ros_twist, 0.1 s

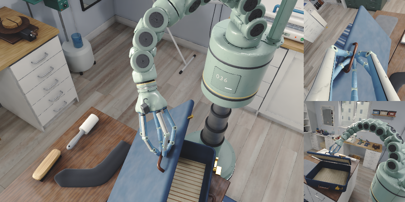R 680 -19 400, 42 51 -75, -28 -71 -65, 6, tips 0 -18 190, 5 -2 192, 4 6 192, -2 2 190, -13 -4 190. Camera 1036 176 1106, -55 -36 -75, -54 84 0

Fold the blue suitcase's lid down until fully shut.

twist: {linear: {x: -0.044, y: 0.172, z: -0.117}, angular: {x: -0.36, y: -0.09, z: -0.05}}
gripper: {position: 0.019}
thumb: {thumb_x: 0.000, thumb_y: 0.000, thumb_z: 0.000}
index: {index_x: 0.000, index_y: 0.000, index_z: 0.000}
middle: {middle_x: 0.000, middle_y: 0.000, middle_z: 0.000}
ring: {ring_x: 0.000, ring_y: 0.000, ring_z: 0.000}
little: {little_x: 0.000, little_y: 0.000, little_z: 0.000}
